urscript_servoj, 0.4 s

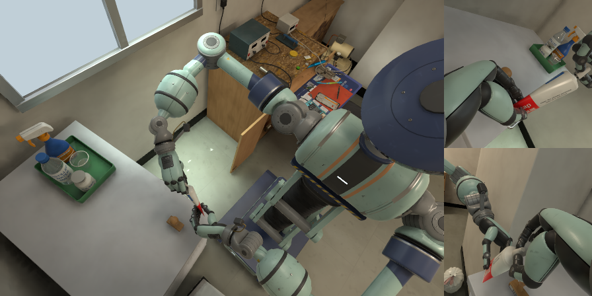R joints 35 98 -46 113 156 -47 -64, 414 -330 1037, 1 49 -87, 59 70 40, 2, tips 17 34 107, 20 56 107, 7 45 63, -10 43 56. L joints 67 8 -92 98 38 -29 116, 413 -271 951, -41 -81 -41, -91 36 20, 7, tips 15 -35 125, 21 -57 126, 4 -56 125, -12 -53 122. Torso joints 410. Camera 557 -120 1785, -39 -27 -88, -68 72 8
servoj([0.6170, 1.7024, -0.8065, 1.9770, 2.7272, -0.8118, -1.1150]) # right
rq_move(250) # right
set_thumb([0.017, 0.034, 0.107]) # right
set_index([0.020, 0.056, 0.107]) # right
set_middle([0.007, 0.045, 0.063]) # right
set_ring([-0.010, 0.043, 0.056]) # right
servoj([1.1746, 0.1414, -1.5997, 1.7103, 0.6687, -0.5058, 2.0291]) # left
rq_move(237) # left
set_thumb([0.015, -0.035, 0.125]) # left
set_index([0.021, -0.057, 0.126]) # left
set_middle([0.004, -0.056, 0.125]) # left
set_ring([-0.012, -0.053, 0.122]) # left
set_torso([0.410])

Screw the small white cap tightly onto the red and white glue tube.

servoj([0.5829, 1.7831, -0.7986, 2.0747, 2.6384, -0.6321, -0.7841]) # right
rq_move(255) # right
set_thumb([0.018, 0.041, 0.103]) # right
set_index([0.021, 0.048, 0.103]) # right
set_ring([-0.010, 0.042, 0.057]) # right
servoj([1.1747, 0.1415, -1.5982, 1.7108, 0.6685, -0.5060, 2.0306]) # left
rq_move(255) # left
set_thumb([0.019, -0.053, 0.119]) # left
set_index([0.020, -0.043, 0.120]) # left
set_middle([0.004, -0.055, 0.125]) # left
set_ring([-0.012, -0.050, 0.121]) # left
